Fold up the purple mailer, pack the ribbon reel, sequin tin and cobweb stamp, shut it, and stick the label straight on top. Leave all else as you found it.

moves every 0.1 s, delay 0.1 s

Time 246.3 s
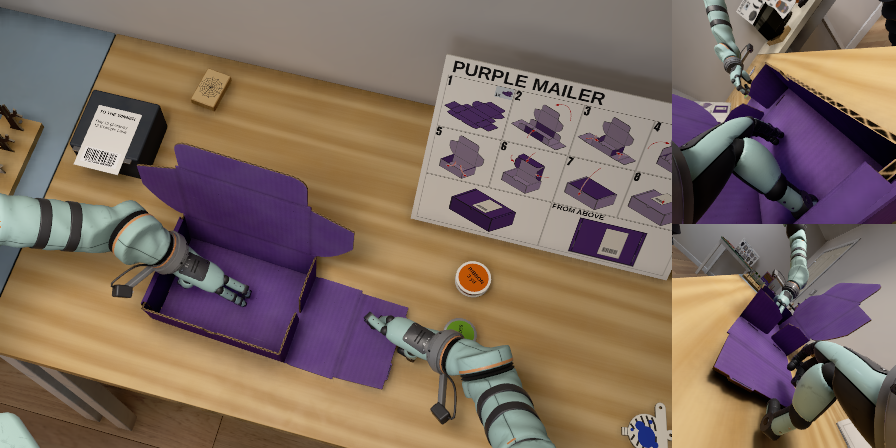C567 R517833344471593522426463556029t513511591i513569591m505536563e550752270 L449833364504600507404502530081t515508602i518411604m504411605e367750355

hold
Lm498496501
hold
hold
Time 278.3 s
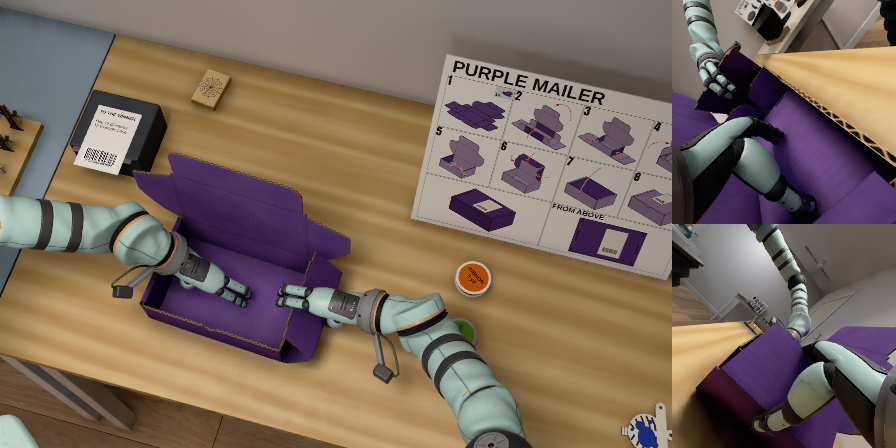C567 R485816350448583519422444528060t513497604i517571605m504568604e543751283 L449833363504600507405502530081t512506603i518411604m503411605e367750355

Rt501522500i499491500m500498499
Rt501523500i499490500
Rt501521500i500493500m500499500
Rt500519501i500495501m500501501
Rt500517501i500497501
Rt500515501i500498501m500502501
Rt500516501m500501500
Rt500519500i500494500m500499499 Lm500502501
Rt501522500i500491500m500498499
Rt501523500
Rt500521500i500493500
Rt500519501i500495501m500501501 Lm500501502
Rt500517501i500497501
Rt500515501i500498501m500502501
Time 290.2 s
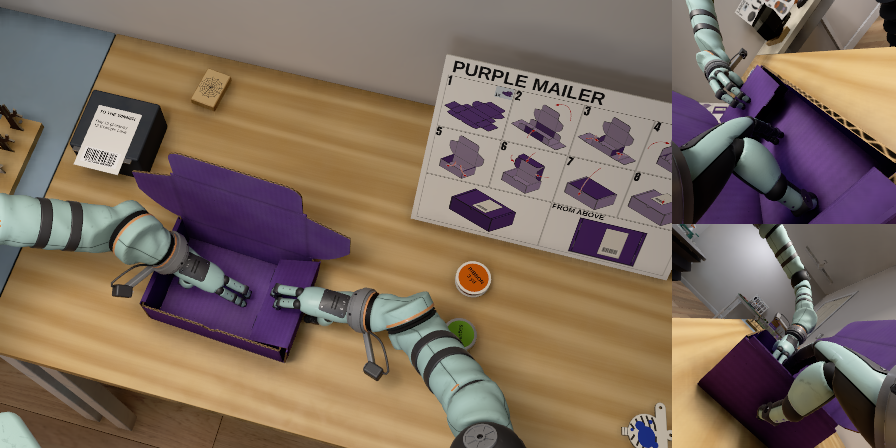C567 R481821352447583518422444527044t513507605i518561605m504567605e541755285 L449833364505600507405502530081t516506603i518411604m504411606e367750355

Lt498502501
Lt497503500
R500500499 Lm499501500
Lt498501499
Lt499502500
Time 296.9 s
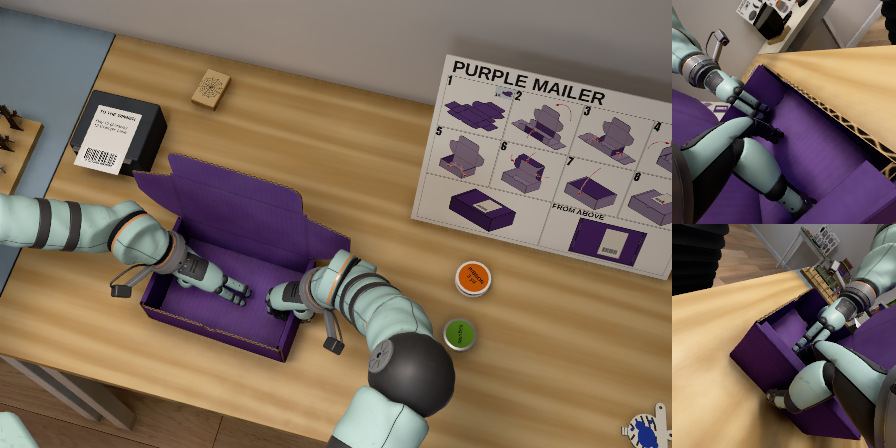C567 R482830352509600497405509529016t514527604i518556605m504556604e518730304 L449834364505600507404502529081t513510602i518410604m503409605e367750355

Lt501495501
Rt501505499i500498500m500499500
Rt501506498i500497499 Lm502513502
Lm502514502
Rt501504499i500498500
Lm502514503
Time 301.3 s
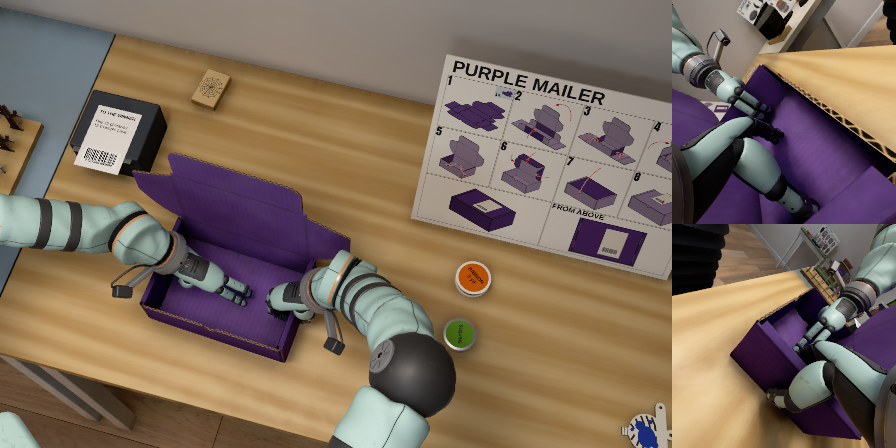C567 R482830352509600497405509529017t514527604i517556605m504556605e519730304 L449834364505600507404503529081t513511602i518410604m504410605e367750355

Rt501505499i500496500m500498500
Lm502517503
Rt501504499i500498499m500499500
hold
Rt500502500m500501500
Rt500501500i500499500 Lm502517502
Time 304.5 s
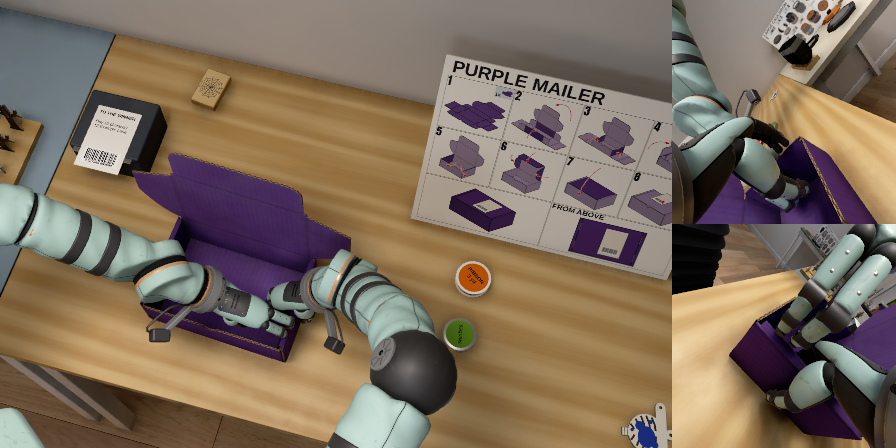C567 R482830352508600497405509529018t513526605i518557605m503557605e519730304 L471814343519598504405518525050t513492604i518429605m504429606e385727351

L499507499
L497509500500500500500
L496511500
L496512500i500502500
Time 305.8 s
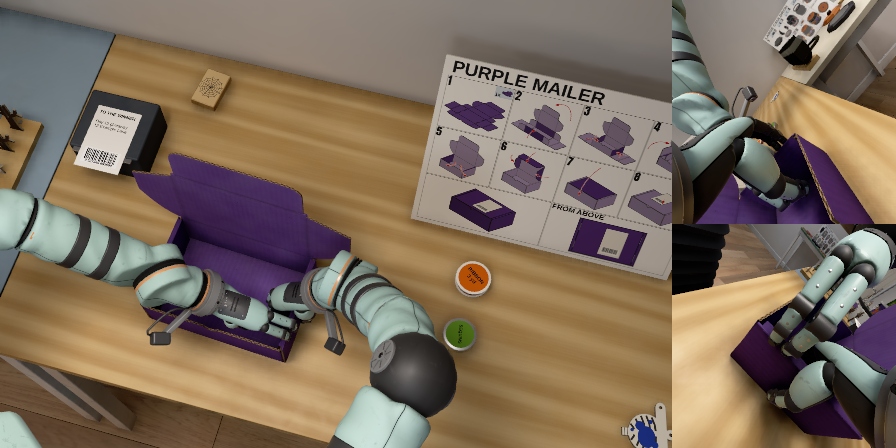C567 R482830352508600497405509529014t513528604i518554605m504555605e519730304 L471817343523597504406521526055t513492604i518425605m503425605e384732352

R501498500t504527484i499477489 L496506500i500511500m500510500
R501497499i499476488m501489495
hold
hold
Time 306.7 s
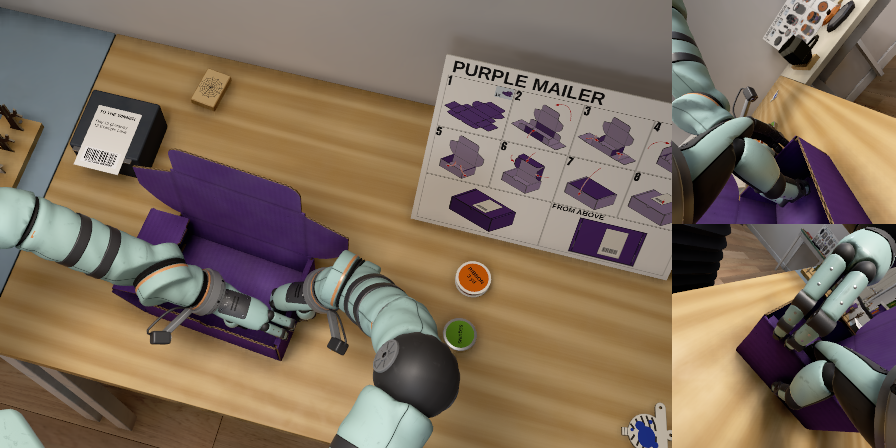C567 R483831352508600497405508529003t514537602i519553605m504552604e519730304 L471817343522597504406520526050t513492604i518430605m504429605e384731352

R501499499t501515493i499484494m500492497 L495511500
R501501499t501513494i500483493 L495513500
R501503500t501512495m500493497 L495514501
R501504499t501511495i498484494 L495515501
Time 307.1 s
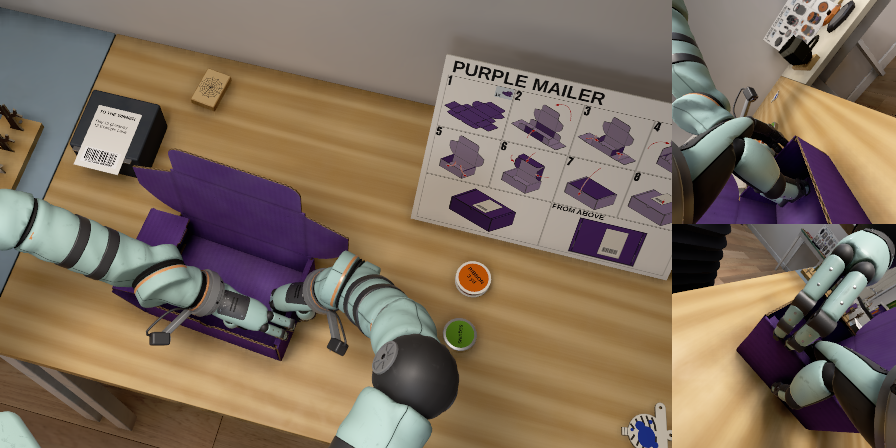C567 R483831352508600498405508529004t514536602i519553605m504552604e519731304 L471817343523597504406522526051t513492604i517429605m503429605e384732352

R502505499i498485494 L495515501
R502507499m500494498 L495515501
R503508499t501510496i500486495m500495498
R503509499 Lm501511501
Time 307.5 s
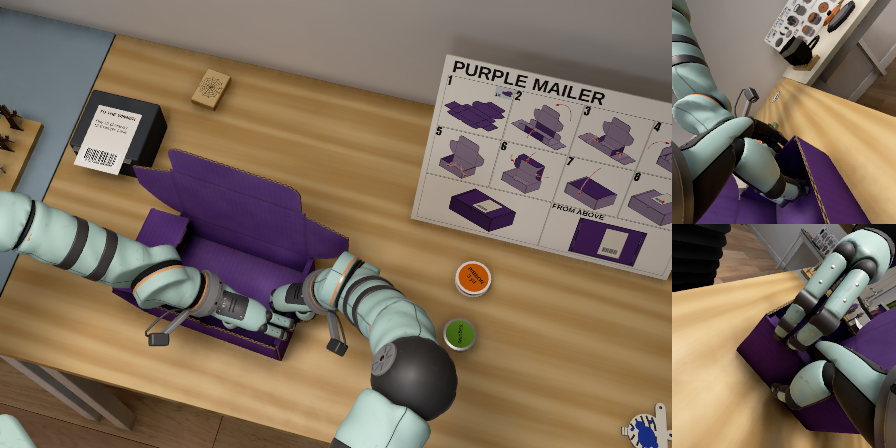C567 R482831352508600498404508529004t513535602i518552604m504551603e519732304 L471817343524597505406522526052t513492604i517428605m503428605e383733353

Rt502513494i499489496m500497499 Li501511499
hold
Li501512499m501512501
hold
L496514501m501512501
R501507499500501499500 L496510501i500512500m502513501
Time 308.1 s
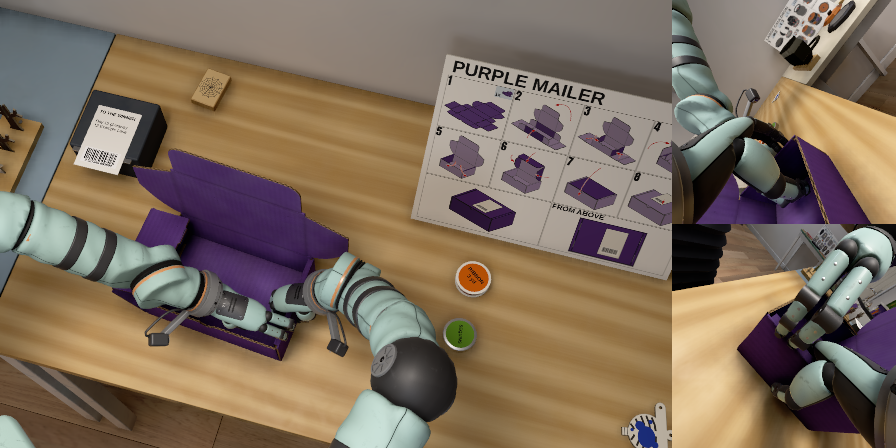C567 R483832352508600498404508528004t514535602i517552604m504552603e519732304 L471817343525597505406523526052t513492604i518428605m503428605e383734353

R500506499500502499500 L497506500499501506500
R499505500 L497502500499502505500i500512500
R498505500499501499500 L496499500
R498506499 L495496500500501503500
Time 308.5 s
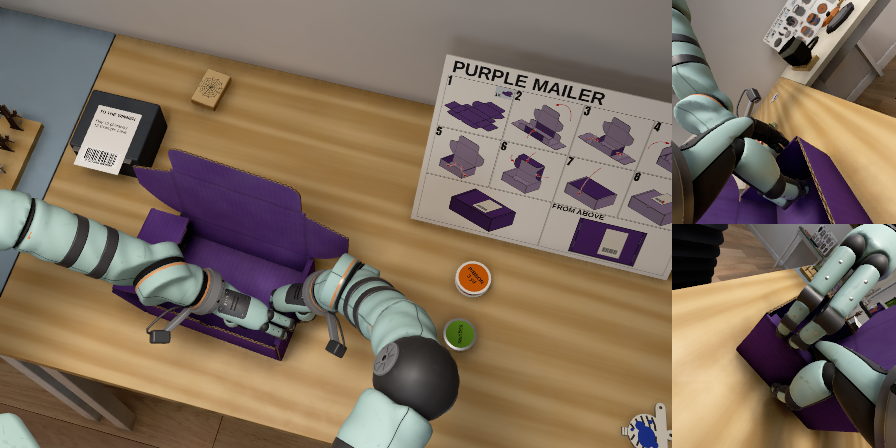C567 R482832352508600498405508530004t514535602i517551604m504552603e519732304 L471816343523597504406521527049t513492604i518431605m504430606e382734353

R499507499 L494493500
R499508499 L493491500i500505500m500506498
R500509498 L494491501i500499500m499503498
R500509498 L497494501i500492500m499494499
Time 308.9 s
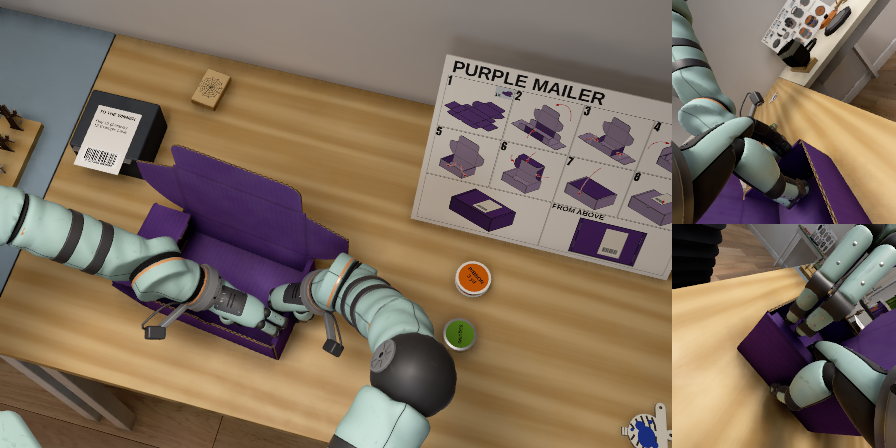C567 R482832353508600497405509531004t514534602i517550603m504551603e519732305 L469813344520598503406519528040t513492604i518440605m505439605e380730353

R500509499 Li500491500m499491500
R500509499 Li500493500m499492500
R500509498500500500500
Lm500498500
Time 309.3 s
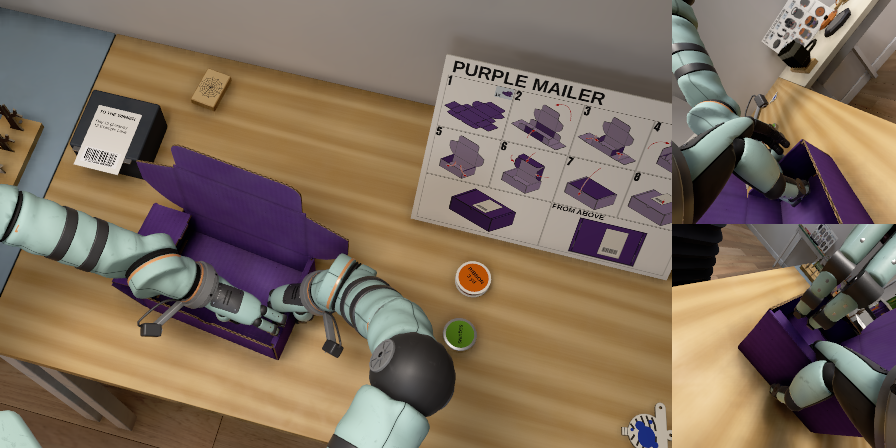C567 R482833353508600497405508531004t514534602i517550603m504550603e519733305 L469812344520598503406518528048t513492604i518431605m504432605e380730353

hold
hold
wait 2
L500499501
hold
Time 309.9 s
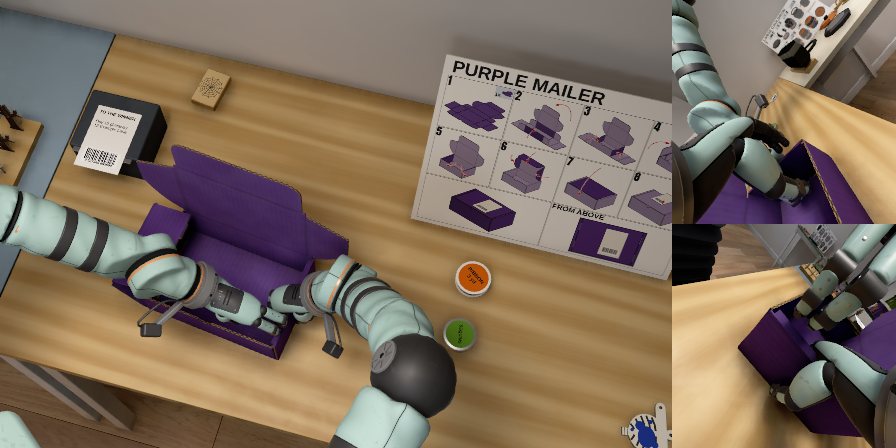C567 R481833353508600498405508531004t514533602i517550603m504550603e519733305 L468812344520598503406518527050t513492604i518430605m504430605e380730353

hold
L501500500
hold
hold
L498503500
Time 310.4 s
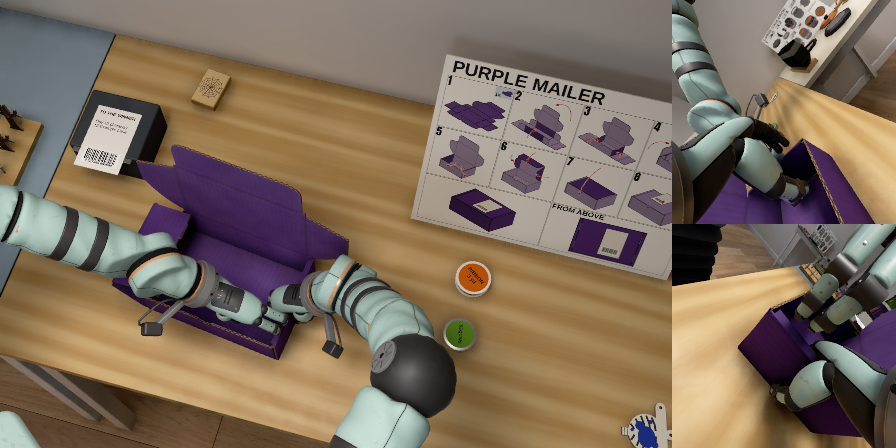C567 R481833353508600498405508531004t514533602i517550603m504550603e519733305 L469813344520598503406518527050t513492604i518430605m504430605e380731353

L496506501
L497506501
L499505501
L499505500
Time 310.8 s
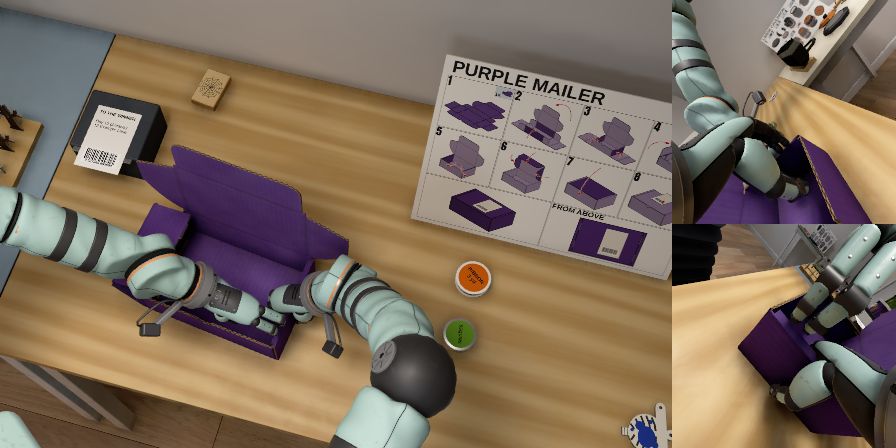C567 R481833353508600498405508531004t514533602i517550603m504550603e519733305 L468815345520598503406519527050t513492604i518429605m504430605e379733353

L499505500
Li499501500
hold
Li500502500
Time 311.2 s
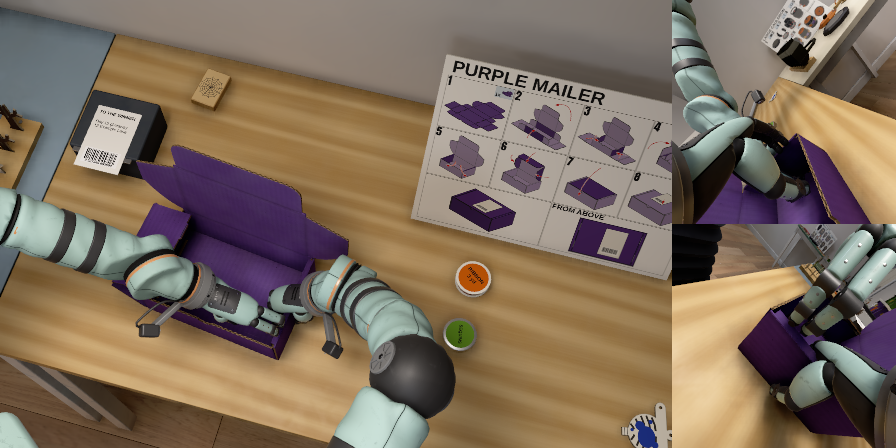C567 R481833353508600498405508531004t514533602i517550603m504550603e519733305 L467815345521598503406520527051t513492604i518428605m504430605e378734354

Li500503501
hold
Li500503501
L500505500
L500506500i500503500
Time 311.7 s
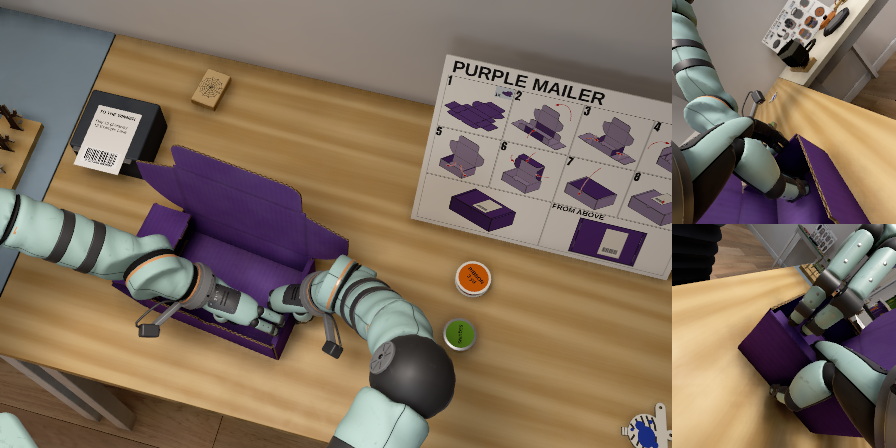C567 R481833353508600498405508531004t514533602i517550603m504550603e519733305 L467815345522598503406520528051t513492604i517428605m504430605e378734354

L500508501i500504500
L500509501
L500510501i501504501
L500511501i501505501
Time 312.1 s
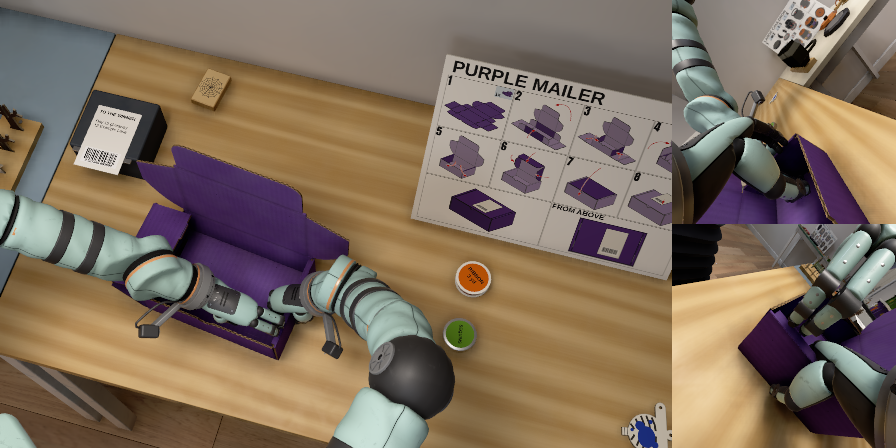C567 R481833353508600498405508531004t514533602i517550603m504550603e519733305 L467816344523597503406521528051t513492604i517428605m504430605e378735354

L500512501
L501513501i501507501
L501514501
L501514501i501509501
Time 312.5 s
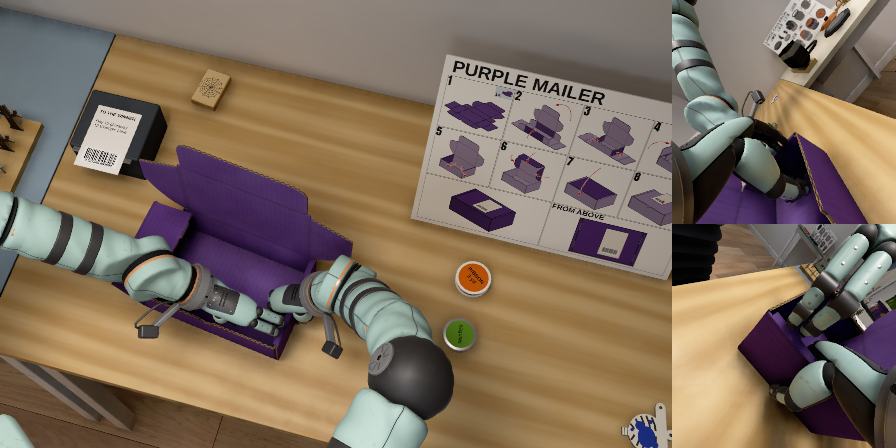C567 R481833353508600498405508531005t514532603i517549603m504550603e519733305 L467816344524597503406522527053t513492604i517425605m504430605e377736354

R501509499 Li501511500
L500513501501500505500i501513500
Li501513500
Li501514500
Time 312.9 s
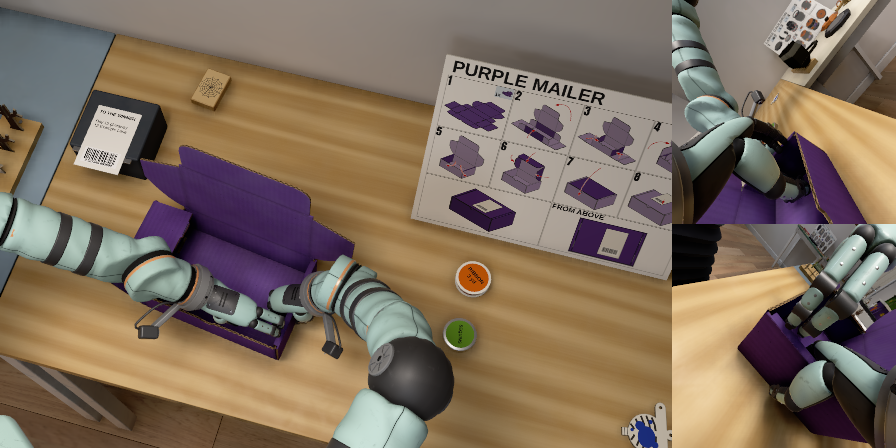C567 R481833353508600498405508531005t514532603i517549603m504550603e519734305 L467816344524597503407523527053t513492604i517425605m504430605e377737354

Li501514500
Rt501514495i500493499m500499500 Li501514500
Rt500511496i500495499m500500501 Li501514501
Rt500509497i500497500m500501501 Li501514501
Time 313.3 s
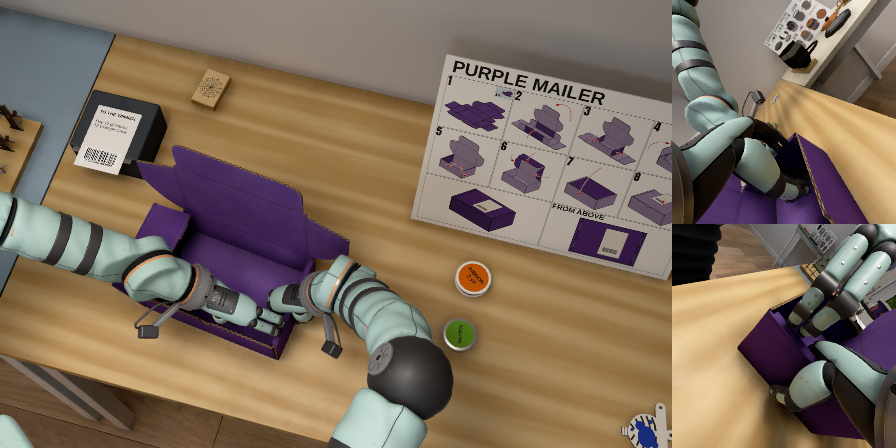C567 R481833353508600498405508531005t514532603i517549603m504550603e519734305 L467816345524597503407523527051t513492604i517427604m504430605e377737354

Rt500508498i500498500 Li501514501
Rt500507498i500499500
Rt500506499i500500501m500502501 Li501514500
Rt500506498 Li501515500
Rt500506498m500503501
Rt500505498i500501501
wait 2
L500503500t500506500i502508501m500493500
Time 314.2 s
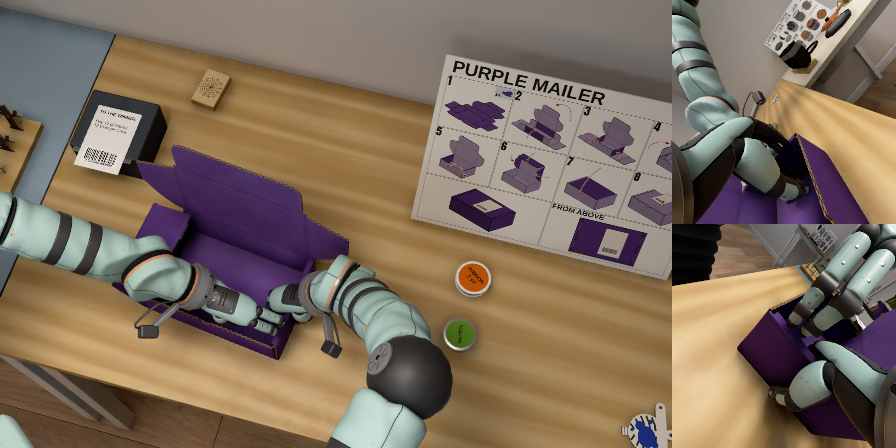C567 R481833353508600498405508531006t514530603i517548603m504550603e519734305 L468816345524597502407523527051t513492604i517429606m504430605e377737354

Rt500505499 L500492501t500510500i502503502m500489500
L498481502501501503500t500509500i502501501
L492472505500501499500i500492500m500495500
L480470513497502495500i499489498
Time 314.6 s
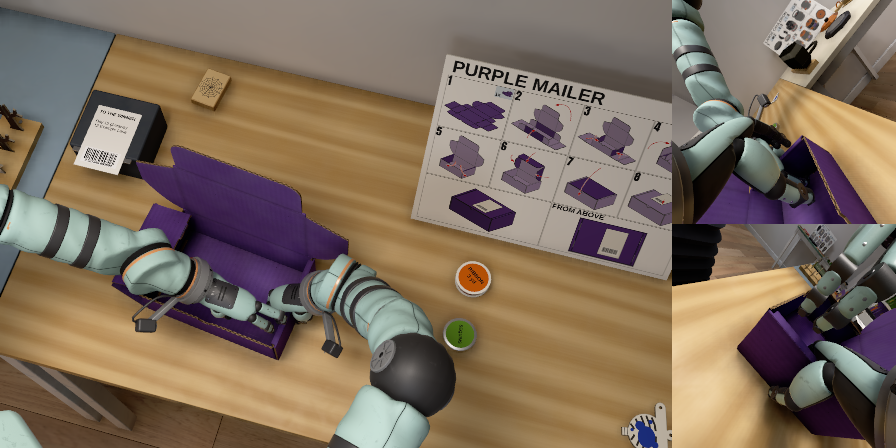C567 R481833353507600497405508531006t514531604i517548603m504550603e519733305 L467810345522598503406520528063t513501605i519431607m504420605e376732354

L468473522495503491500i498490498
L460478528494503488500
L457484529493504487500
L456491530492504486500i500499500
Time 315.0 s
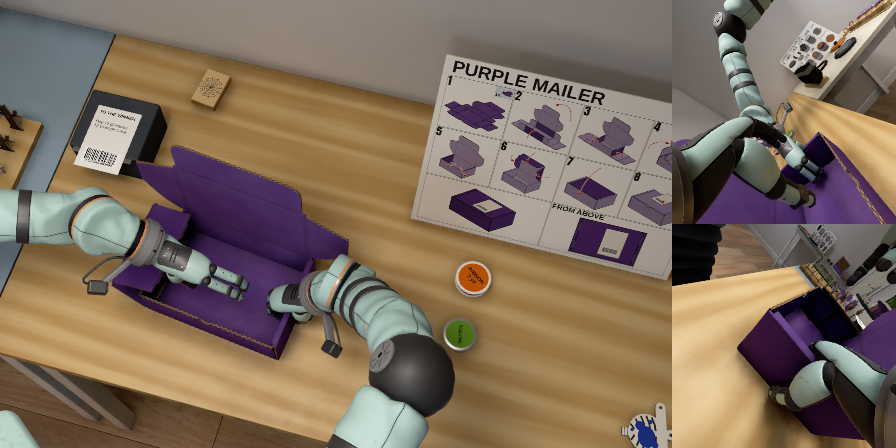C567 R481833353508600497405508531006t514531604i517548602m504550603e519733305 L452799355536593495411536530070t513502604i518420605m504419605e352743353

L457499531492503486500
L458509531493503486500
L458517530493504486500
L461523528493504487500
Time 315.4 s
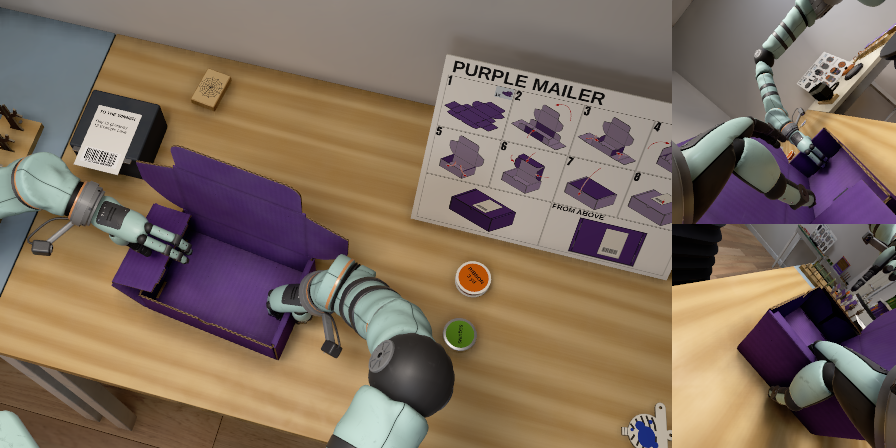C567 R481833353508600498405508531006t514531604i517548602m504550603e519733305 L431800370556581481425559529070t513502604i518420605m504419605e334763345

L465528525494503488500
L475529518494502490500
L486527512495501491500
L499524504496500491500
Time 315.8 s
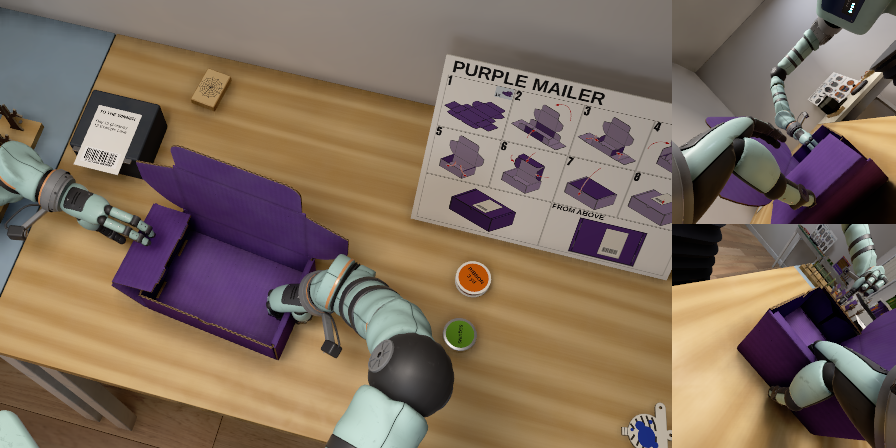C567 R481833353508600497405508531006t514530604i517548602m504550603e519733305 L420810377566570473436572527070t513502604i518420605m504419605e336772343

L510519497496500492500
L509512496498500495500
hold
L501500499
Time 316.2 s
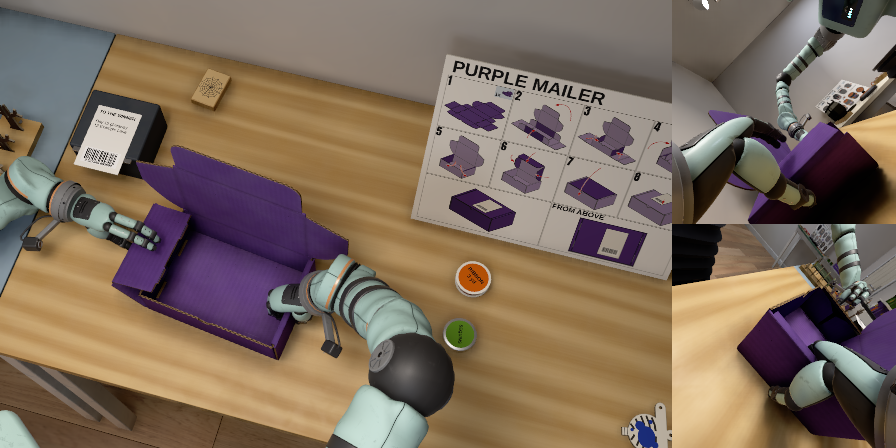C567 R481833353508600497405508531006t514530604i517548602m504550603e519733305 L422817377573561470444579524070t513502604i518420605m504419605e343780343

hold
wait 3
L502499499
hold
hold
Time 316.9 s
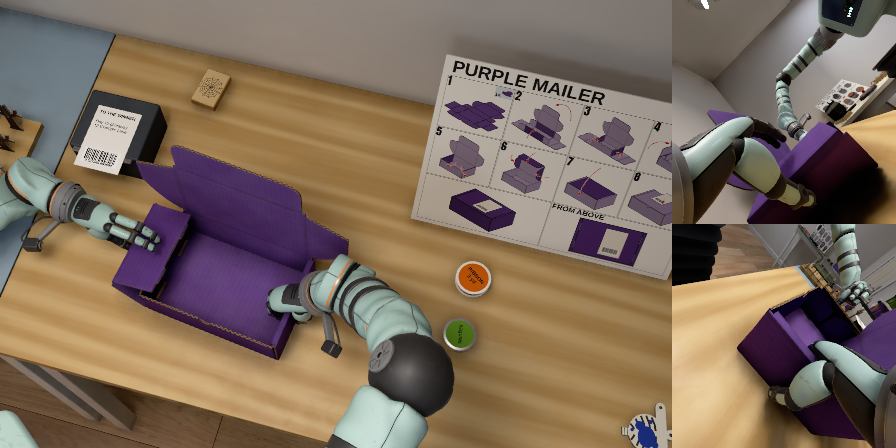C567 R481833353508600497405508531006t514530604i517548602m504550603e519733305 L423817377573561470444579524070t513502604i518420605m504419605e343781343

hold
L505497499t500494500i500505500m500506500
L509496497t500489500i500511500m500511500
L510495496t500488500i500512500m500512500
L510494496t500503500i500511500m500512500
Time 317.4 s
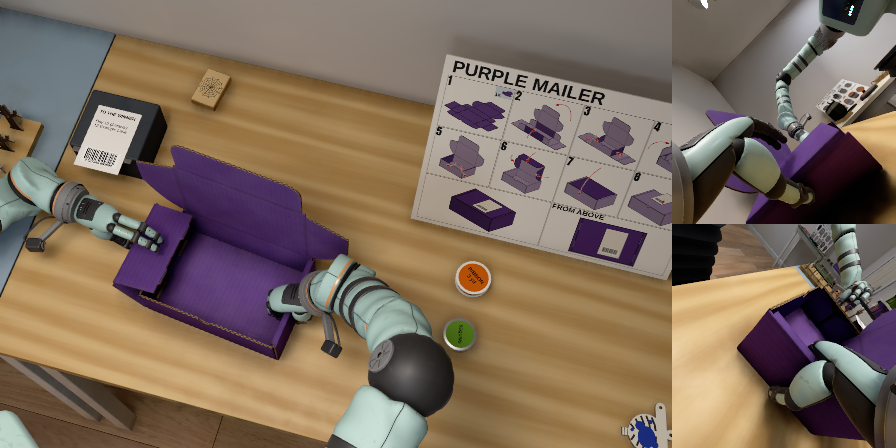C567 R481833353508600497405508531006t514530604i517548602m504550603e519733305 L425816376573561470443579524057t513496605i518427605m504427605e343780343

L510495495500500502500t500497500i499500500m500499500
L511497495501500503500t500495500i500499500m500497500
L511498496501500503500t500489500i500501500m500499500
L511498496501500503500
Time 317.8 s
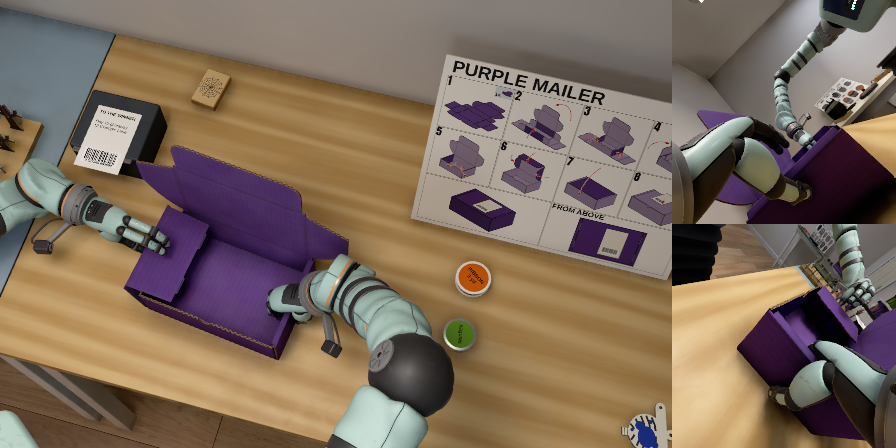C567 R481833353508600497405508531006t514530604i517548602m504550603e519733305 L429815374571564470441577525051t513493605i517431605m504430605e343779343

L508501496502500505500t500493500i500504500m500503500
L504504498503500508500t500493499i500504499m500504499
L503505499504500509500t501493499i500504499
L503506499504500508500t501494499i500504499m500504499
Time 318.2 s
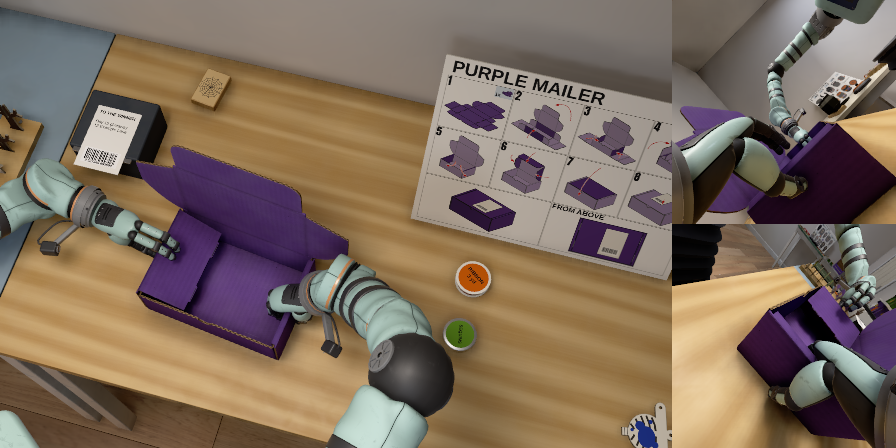C567 R481833353508600497405508531006t514530604i517548602m504550603e519733305 L431816374566570473435572527041t512487605i517435605m504433605e343778344

L502506499503500507500t500495499i500503500m500504500
L502505499503500507500t500496500i500503500
L503505499502500506500t500503501i500498501m500500501
L503505499502500506500t500505502
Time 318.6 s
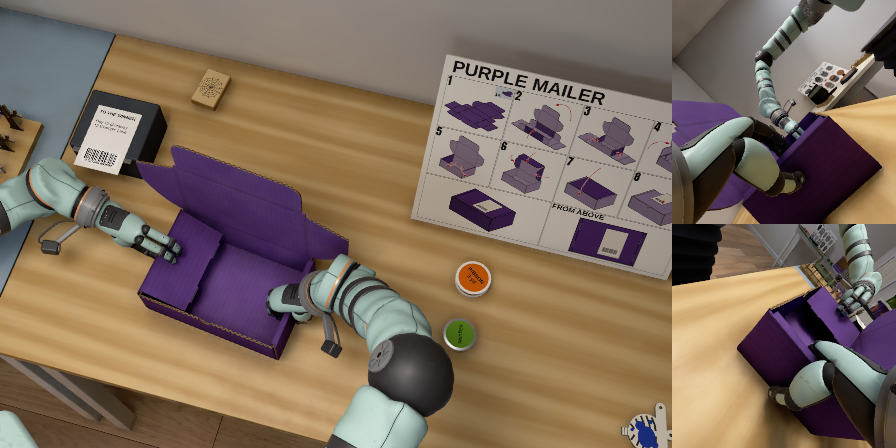C567 R481833353508600497405508531006t514530604i517548602m504550603e519733305 L431819373557578477428562530031t513481603i517439605m504438604e343775345

L503505498502500505500t500505501
L503503499502500504500t500503500i500499500
L503503499501500504500
L502503499501500503500
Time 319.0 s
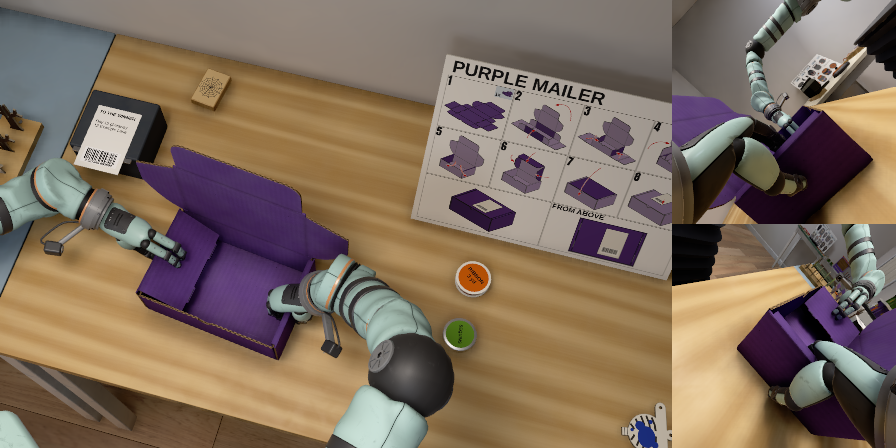C567 R481833353508600497405508531006t514530604i517548602m504550603e519733305 L432822373551584479423555532038t513487605i517436605m504436605e344773346

L501504500t500499500
L500505500
L500503500t500498500
Lt500498500
